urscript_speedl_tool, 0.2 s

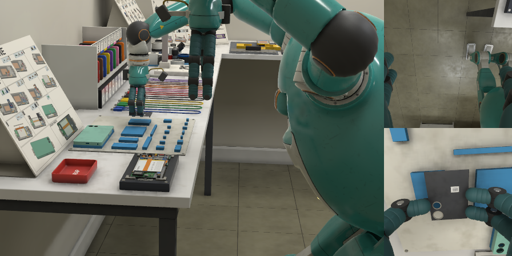R -145 454 1808, 0 100 -1, -8 -1 -100, 38, tips 0 -28 130, 12 27 130, -12 27 130. L 24 213 1088, 0 100 0, 9 0 100, 126, tips 0 75 145, 12 -74 147, -12 -74 147. Base. Camera 1251, 1 26 96, 100 -2 0

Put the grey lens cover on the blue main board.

speedl(in_tool([0.048, 0.198, -0.043, 0.00, 0.00, 0.00]), a=5) # right
rq_move(208) # right
set_thumb([0.000, 0.000, 0.000]) # right
set_index([0.000, 0.000, 0.000]) # right
set_middle([0.000, 0.000, 0.000]) # right
speedl(in_tool([0.000, 0.000, 0.000, 0.00, 0.00, 0.00]), a=5) # left
rq_move(0) # left
set_thumb([0.000, 0.000, 0.000]) # left
set_index([0.000, 0.000, 0.000]) # left
set_middle([0.000, 0.000, 0.000]) # left
set_base([0.000, 0.000, 0.00])
